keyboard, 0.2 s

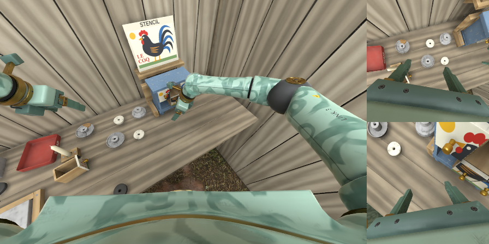R -39 498 407, -40 91 8, 18 -1 98, 82. L -388 310 270, -2 91 42, 100 1 3, 82. Base. Camera 1454, 0 83 57, 100 0 0

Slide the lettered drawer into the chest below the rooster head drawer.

R> a26 f1 s23 q15 L> s1
